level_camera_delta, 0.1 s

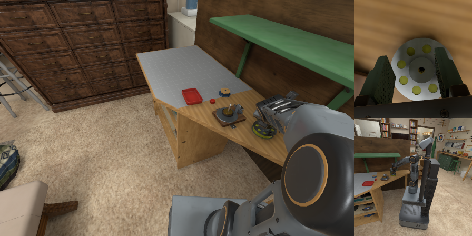R 390 439 402, 49 75 44, 67 -1 -74, 51. Base. Camera 504, 0 73 69, 100 0 0

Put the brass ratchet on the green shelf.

R471469516501496499500
